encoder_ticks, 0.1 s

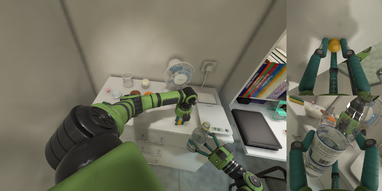R joints 22 -7 -19 58 -86 70 -159, 465 153 113, 0 100 0, 50 0 86, 83. L joints 39 36 -43 74 50 -89 -128, 516 291 13, 0 0 -100, 50 -87 0, 30. Torso joints 740. Camera 97 67 662, 40 58 -71, 82 -57 0
2301,1967,1835,2713,1065,2846,244,83,2497,2457,1562,2895,2616,1035,590,30,740

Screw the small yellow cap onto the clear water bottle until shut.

2301,1967,1835,2715,1066,2846,246,75,2497,2458,1563,2901,2616,1031,593,21,741
